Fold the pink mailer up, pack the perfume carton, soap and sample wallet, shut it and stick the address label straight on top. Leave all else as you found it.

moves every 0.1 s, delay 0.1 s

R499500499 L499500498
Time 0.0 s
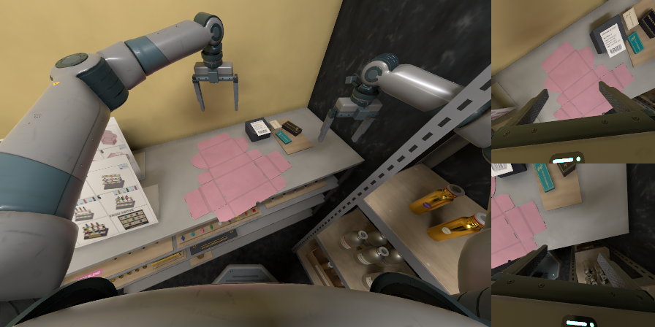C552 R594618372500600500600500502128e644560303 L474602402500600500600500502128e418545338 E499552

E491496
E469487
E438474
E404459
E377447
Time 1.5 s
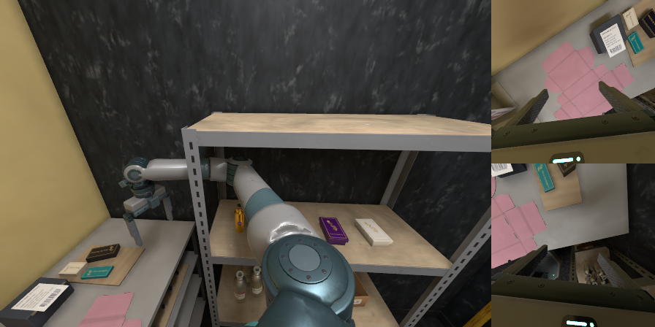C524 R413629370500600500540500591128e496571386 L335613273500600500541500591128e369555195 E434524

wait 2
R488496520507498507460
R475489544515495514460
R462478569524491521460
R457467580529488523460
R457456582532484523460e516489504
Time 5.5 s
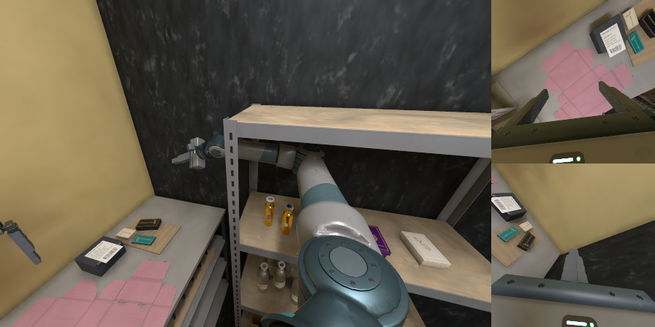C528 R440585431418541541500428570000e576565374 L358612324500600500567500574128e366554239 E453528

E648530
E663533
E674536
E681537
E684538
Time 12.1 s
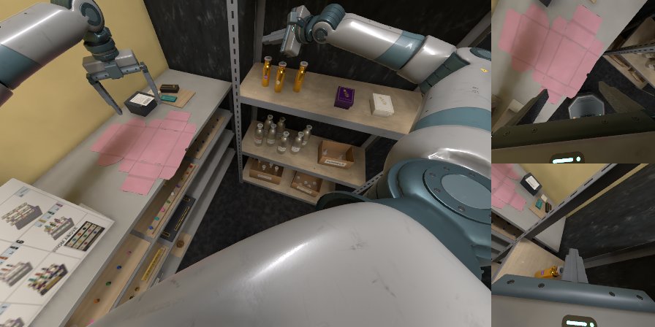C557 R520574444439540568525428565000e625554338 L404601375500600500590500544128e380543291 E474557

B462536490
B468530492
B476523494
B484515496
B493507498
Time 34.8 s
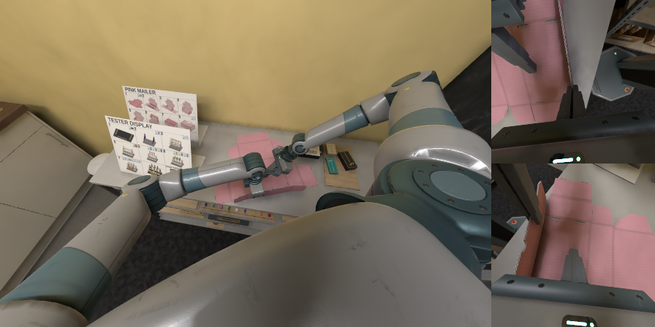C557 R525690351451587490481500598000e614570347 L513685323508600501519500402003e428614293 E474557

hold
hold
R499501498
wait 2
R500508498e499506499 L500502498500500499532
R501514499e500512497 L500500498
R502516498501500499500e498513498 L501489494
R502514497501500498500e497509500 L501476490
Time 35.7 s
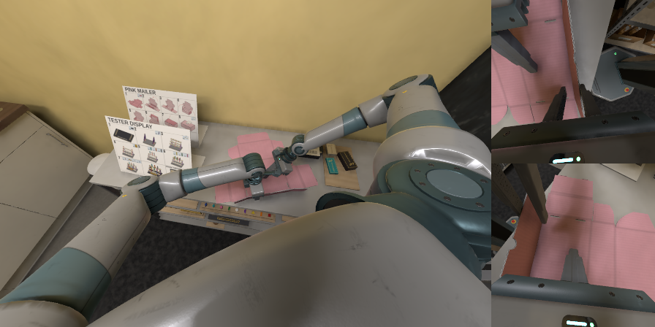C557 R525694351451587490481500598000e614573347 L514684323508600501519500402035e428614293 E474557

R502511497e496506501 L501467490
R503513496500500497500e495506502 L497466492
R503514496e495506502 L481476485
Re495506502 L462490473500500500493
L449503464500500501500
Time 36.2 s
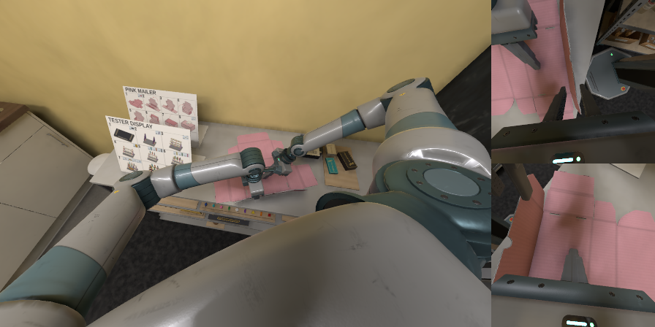C557 R525694351452587491481499598000e614574347 L508672317509600502519500402027e420611294 E474557

L449513464499500501473
L465533475499501503500
L483548487498501504500
L496542495
hold
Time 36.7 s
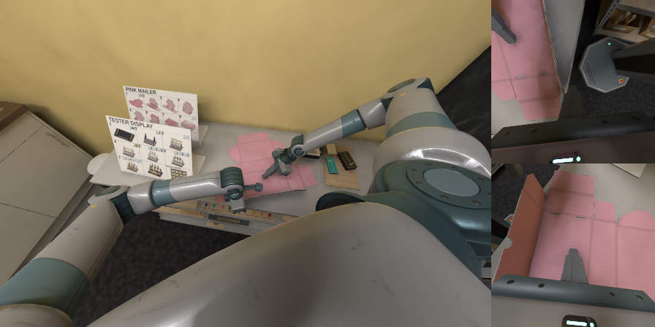C557 R525694351452587491481499598000e615574347 L495686307505600501518500402000e410617286 E474557

L500506500
L499501500
hold
hold
hold
L500500500
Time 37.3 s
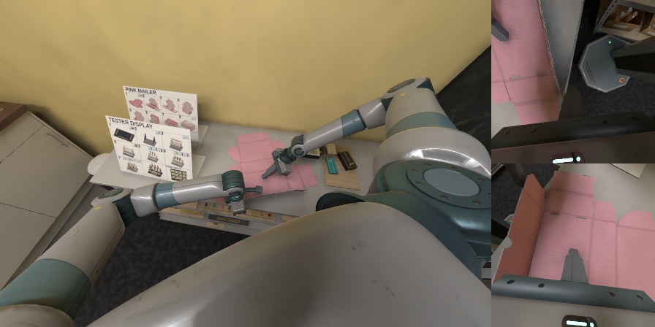C557 R525694351452587491481499598000e614574347 L495687307505600501518500402000e410618285 E474557

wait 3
L498500511500499500500
L497500521501499500516
L498500525
L503501522501500499524
L509501519500500497500
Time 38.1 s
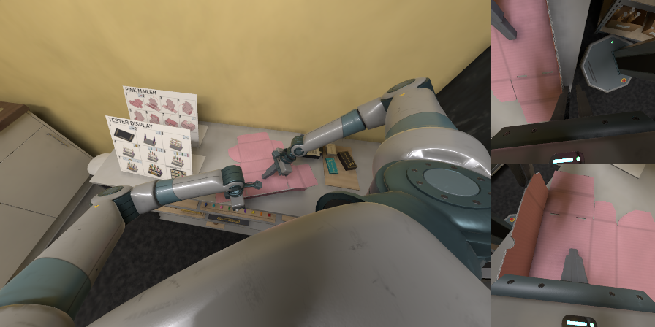C557 R525694351452587491481499598000e614574347 L494687313505600501519500402016e410616287 E474557

L516501518501500496512
L523501517501500494500
L528500515502500493505
L530501513502500492500
L530501512502500492490
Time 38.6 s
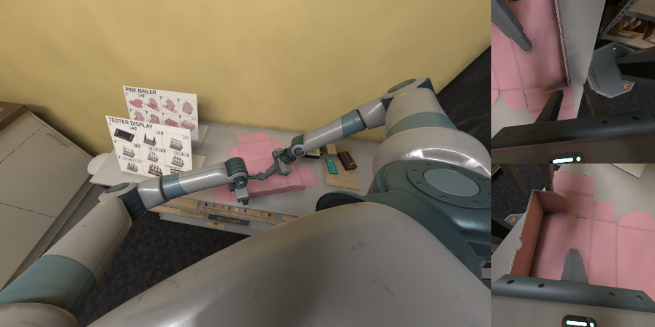C557 R525694351452587491481499598000e614574347 L503687321512599502519500402052e416617289 E474557

L527501509502500493500
L521501505502500494484
L514501501
L506501500500500498474
hold
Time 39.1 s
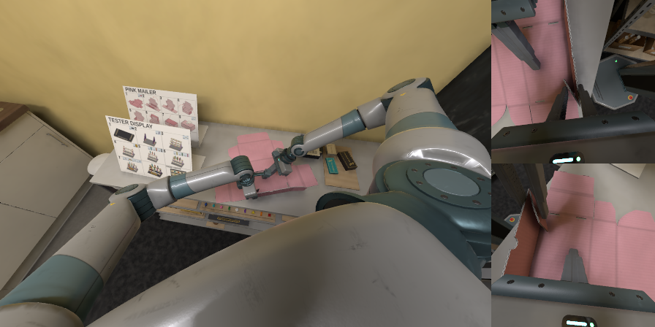C557 R525694351452587491481499598000e615574347 L512687324521598504519500402013e420618289 E474557

R499501500500500500510 L499501499500500500500
R499501500500500500505
hold
hold
hold
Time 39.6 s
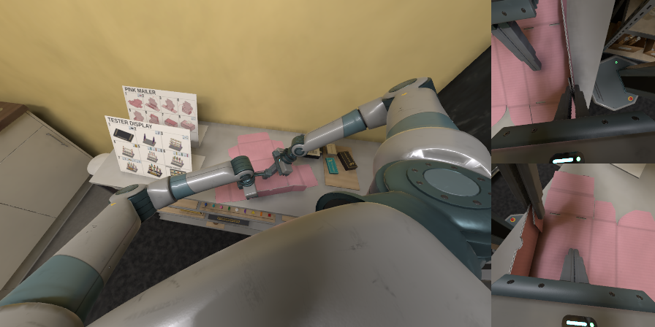C557 R525694351452587491481500598000e615573346 L512686324521598504520500402008e420618288 E474557

R499504499501500499500 L500501498
R500507498 L500501497500501500524
R501509498500500498500
R501512497 L500500497499501500527
L496496499
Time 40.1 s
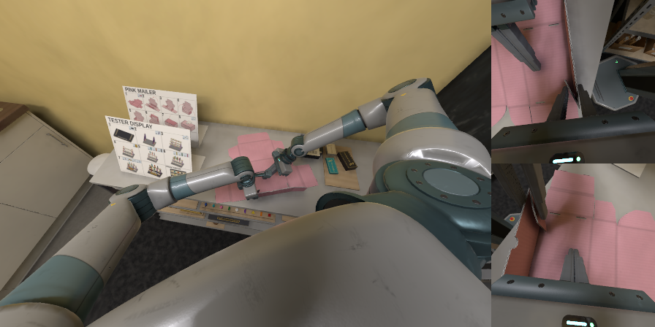C557 R525694351453588491481500598000e614574347 L512687324521598505519501402037e420619288 E474557

R501512497500500498500 L492489499499500502503
L487478498499500503500
L484469497499500504500
L481467498499500504500
L479471500499498504500
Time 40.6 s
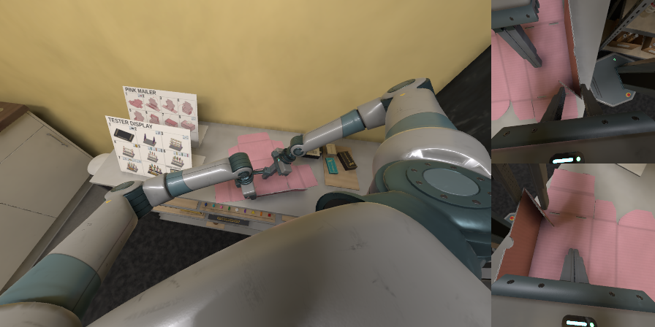C557 R525694351454588492481499598000e614574347 L509680323518598504519500402040e417615291 E474557

L477484509498488504500
L477495519497477503495
L477503526497468503500
L478505529497465502495
L478506529497465502500
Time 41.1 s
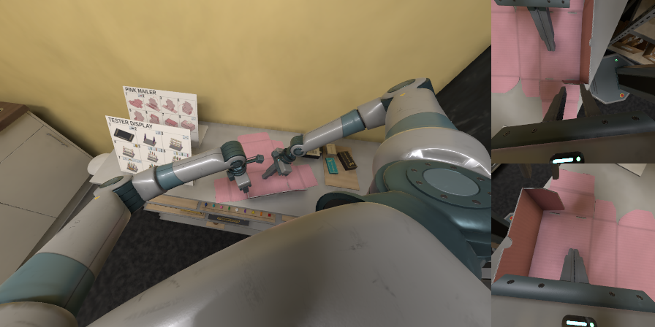C557 R525694351454588492481499598000e614574347 L498673330511599504546498411031e414612291 E474557

L478506529497465502500
L477506528497465502500
L478505528498465502495
L477505528498465502500
L478505528498465502497
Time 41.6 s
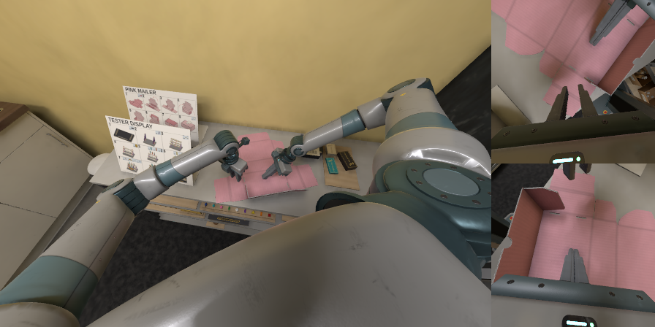C557 R525694351454588492481499598000e614574347 L488675343506600504585497448026e416614290 E474557

L477506528497465502500e509497506
L477507528497465503493
L477512528498466503500
L480521527498467502484
L484540520499475502500
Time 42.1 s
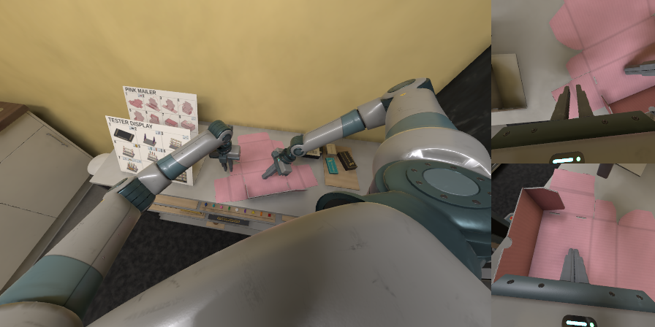C557 R525694351454588492481499598000e614574347 L479677354502600501600498494016e419614292 E474557

L490554512499484501500
L495545505
L498525501
hold
hold
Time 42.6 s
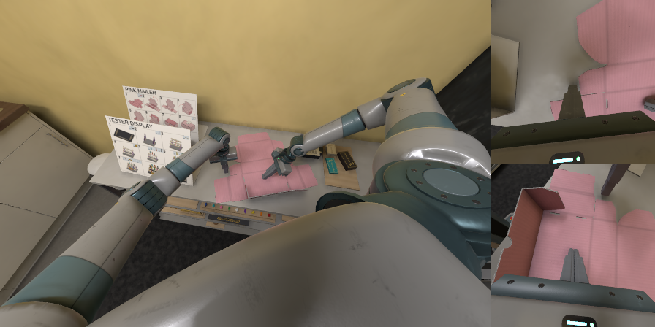C557 R525694351454588492481499598000e614574347 L475694360500600499598500519000e427618291 E474557

L500501499501500500500
L500501500
hold
hold
hold
L501506500
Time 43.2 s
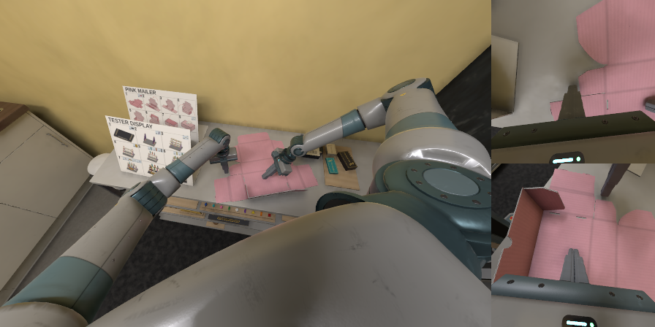C557 R525694351454588492481499598000e614574347 L475694360500600500598500519000e426618291 E474557

L503510501
L505510501
L506506501
L506503501
L507502501
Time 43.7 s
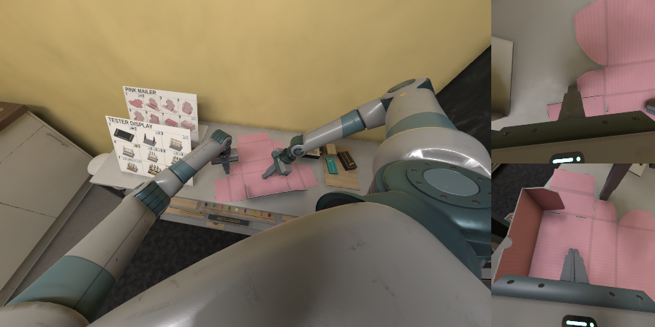C557 R526694351454588492481499598000e614574347 L477696361500600500598500519000e429618291 E474557

L506501501
L505499501
L505497501
L505494501
L506491501
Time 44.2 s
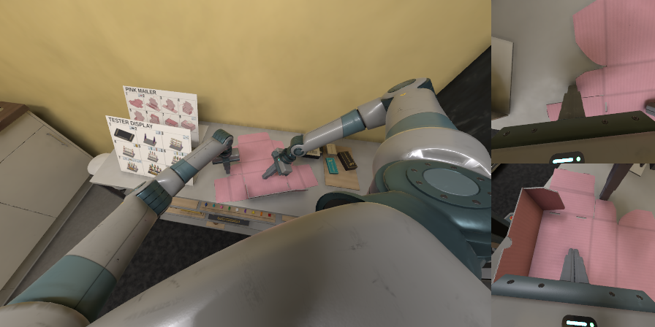C557 R526694351454588492481499598000e615574347 L477696361499600500598501519000e430618291 E474557

L506489501
L507488501
L508487501
L509486501e499493506
L511486502
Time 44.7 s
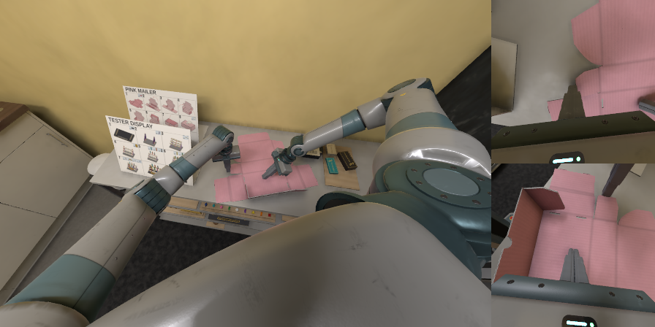C557 R526694351454588492481499598000e615574347 L479690361499600500598501519000e429616293 E474557

L512486502
L513487502
L514490502
L516495503
L518497503
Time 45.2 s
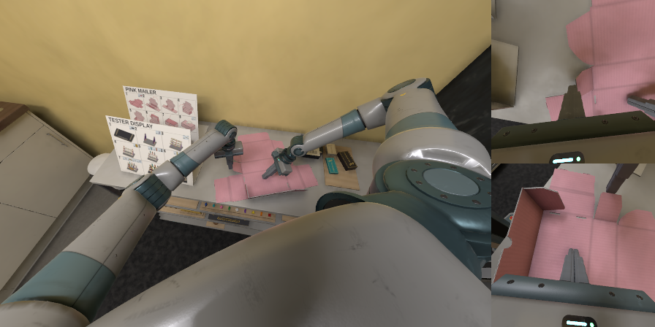C557 R526694352454588492481499598000e615574347 L482684362499600500598501519000e431614295 E474557

L522499504500500498500
L525502504501500495500
L523501505502500491500
L523502505503500487500
L522504507503500484500
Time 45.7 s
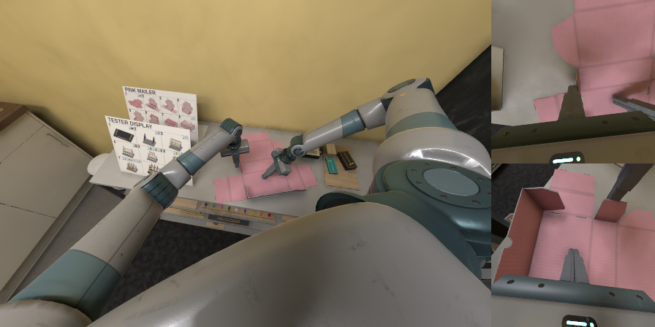C557 R525694351453588492481499598000e614574347 L492684364508600502598492518000e435615295 E474557

L525508507503500482500
L526512507504500481500
L527516505503500484500
L525517505502500489500
L524517504
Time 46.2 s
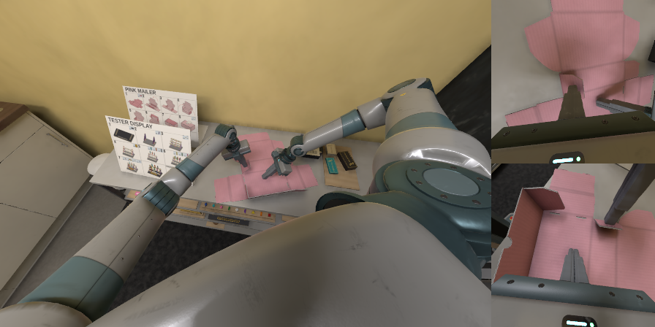C557 R526694351454588492481499598000e614574347 L503689366532595505593468518000e437620291 E474557

L521516503501500498500
L514514502
L508511501
hold
L500503500
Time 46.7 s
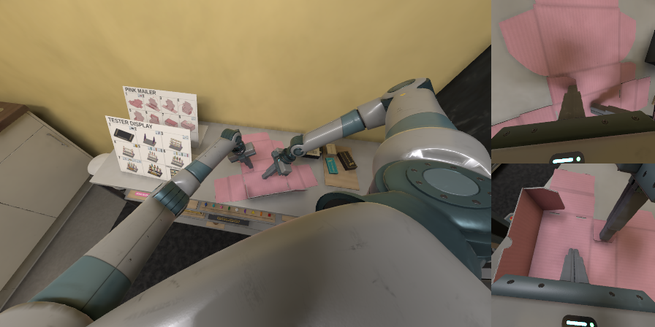C557 R525694352454588492481499598000e614574347 L509693368533594506592466517000e443620291 E474557

L490494498
L479484496500500501500e474499500
L467477494499500508500
L461477490497500514500
L455486477497500515500
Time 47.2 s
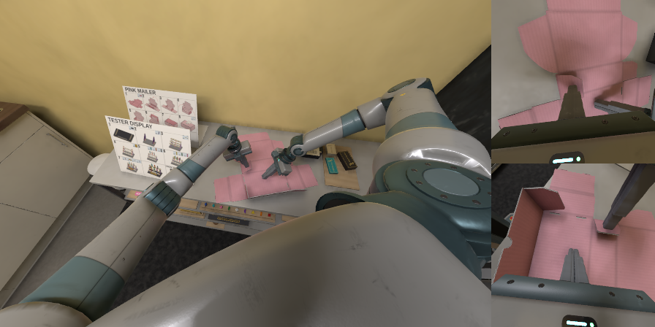C557 R525694351454588492481499598000e614574347 L502688366529596506594471517000e436620291 E474557

L449497463497500513500
L443504452498500511500
L441506448497500510500e447512472
L441507447497500509500
L442508449497500509500
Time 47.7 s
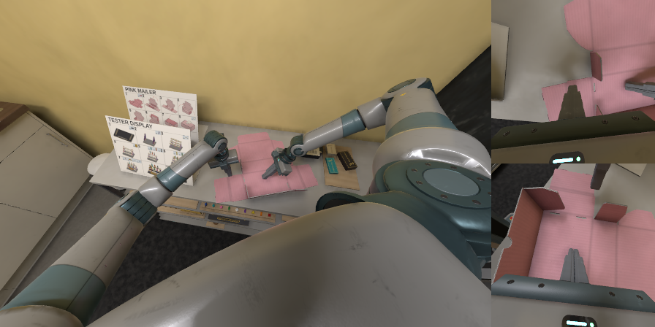C557 R526694351454588492481499598000e614574347 L476686347509600503598491519000e414623282 E474557

L447518454498500508500
L453526461498500507500
L469524475
L485513488
L496504497
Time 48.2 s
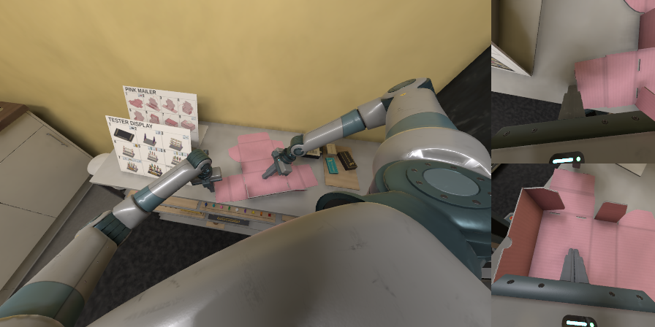C557 R526694352454588492481499598000e615574347 L459694332501600501598499519000e401627270 E474557

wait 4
L499502500
hold
hold
hold
L501506501500501500500
